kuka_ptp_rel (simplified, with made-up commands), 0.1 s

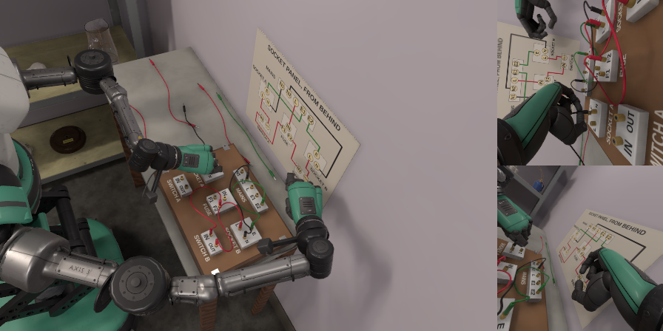R joints 104 50 -81 36 154 -81 -82, 672 -348 170, 24 52 -82, 35 74 58, 5, tips 17 32 106, 18 62 108, 6 43 74, -10 40 66, -22 39 60. L joints 100 1 -89 92 27 -88 40, 561 -133 82, 50 40 -77, -75 64 -16, 0, tips 17 -37 106, 20 -55 108, 7 -45 63, -10 -43 56, -22 -41 51. Torso joints 153. Base. Camera 312 -644 900, 35 46 -82, 87 -48 10

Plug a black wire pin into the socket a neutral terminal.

R: PTP_REL {A1 0.01, A2 0.02, A3 0.00, A4 0.06, A5 -0.01, A6 0.03, A7 0.02}
R: GRIP(5.3)
L: PTP_REL {A1 -0.13, A2 0.06, A3 -0.11, A4 0.10, A5 -0.14, A6 0.02, A7 0.12}
L: SET_thumb({thumb_x 0.1, thumb_y -1.0, thumb_z -0.5})
L: SET_index({index_x 0.1, index_y 1.0, index_z -0.5})
